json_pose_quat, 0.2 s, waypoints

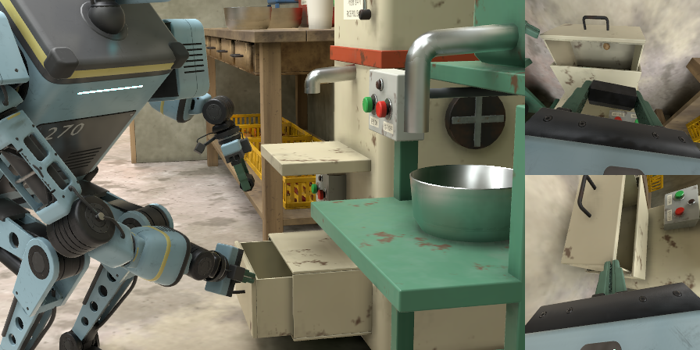R 324 331 232, 4 90 -44, 2 44 90, 2. L 173 534 408, 30 16 -94, -55 84 -3, 72. Camera 1342 -1026 827, -57 80 -20, 82 58 -2
{"right": {"position": [0.324, 0.331, 0.232], "rotation": [0.013, 0.021, 0.848, 0.530], "gripper": 0.002}, "left": {"position": [0.173, 0.534, 0.408], "rotation": [0.169, -0.285, 0.943, 0.032], "gripper": 0.072}}

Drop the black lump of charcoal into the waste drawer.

{"right": {"position": [0.323, 0.330, 0.225], "rotation": [0.011, 0.021, 0.854, 0.520], "gripper": 0.005}, "left": {"position": [0.183, 0.533, 0.354], "rotation": [0.156, -0.318, 0.934, 0.039], "gripper": 0.062}}
